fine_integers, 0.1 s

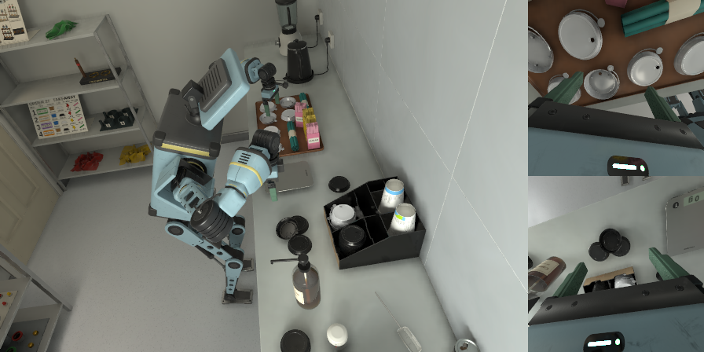R 377 -280 247, -1 0 -100, -1 100 0, 110. L 367 424 115, 0 -1 -100, -43 -90 1, 110. Base. Camera 479 -1173 1165, -10 72 -69, 99 0 -15
37672,-27997,24737,92,-31340,6,11000,36653,42383,11467,30580,-6867,103,11000,0,0,0

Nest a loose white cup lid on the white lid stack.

37697,-28020,24749,90,-31345,17,11000,34221,45716,8989,30461,-7610,103,11000,2,0,0
